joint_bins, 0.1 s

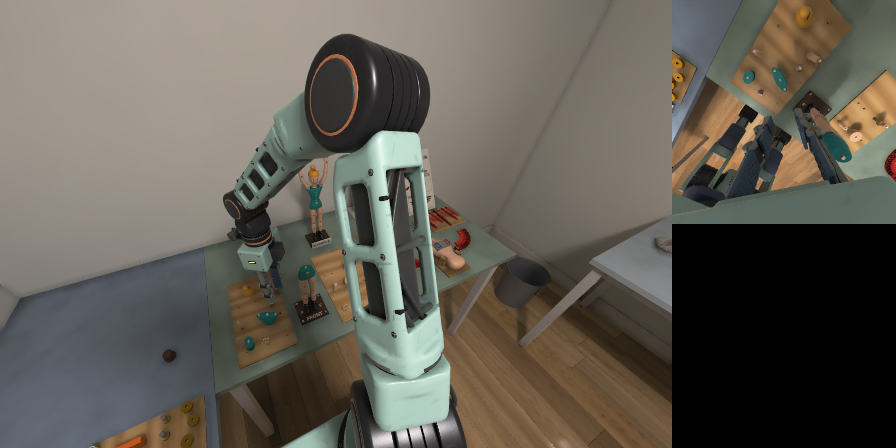R joints 15 27 33 114 -20 48 -25, 436 85 194, -7 -3 -100, 81 -58 -4, 37. Torso joints 360. Base. Camera -2 100 766, 70 -32 -64, -41 -91 0

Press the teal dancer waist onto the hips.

115 134 120 127 129 123 158 68 128 128 128 128
